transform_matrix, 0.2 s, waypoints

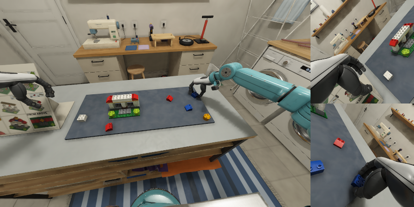R 612 -315 890, -1 1 -100, 86 52 0, 36, tips 15 21 124, 23 73 125, 6 73 125. L 493 381 1041, 0 0 -100, -99 17 0, 42, tips 15 -18 124, 24 -75 125, 6 -76 126. Base. Head -7 47. Camera 164 -10 1319, 68 -8 -73, -12 -99 0
right matrix: -0.516 0.857 -0.006 0.612 0.857 0.516 0.008 -0.315 0.010 -0.001 -1.000 0.890; gripper: 0.036; thumb: 0.015 0.021 0.124; index: 0.023 0.073 0.125; middle: 0.006 0.073 0.125
left matrix: -0.166 -0.986 -0.003 0.493 -0.986 0.166 0.001 0.381 0.000 0.003 -1.000 1.041; gripper: 0.042; thumb: 0.015 -0.018 0.124; index: 0.024 -0.075 0.125; middle: 0.006 -0.076 0.126
base: 0.000 0.000 0.000
head: -0.120 0.822

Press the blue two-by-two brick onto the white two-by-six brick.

right matrix: -0.516 0.857 -0.005 0.612 0.857 0.516 0.008 -0.315 0.009 0.000 -1.000 0.888; gripper: 0.030; thumb: 0.015 0.025 0.124; index: 0.023 0.069 0.125; middle: 0.006 0.069 0.125
left gripper: 0.043; index: 0.024 -0.074 0.125
head: -0.117 0.822
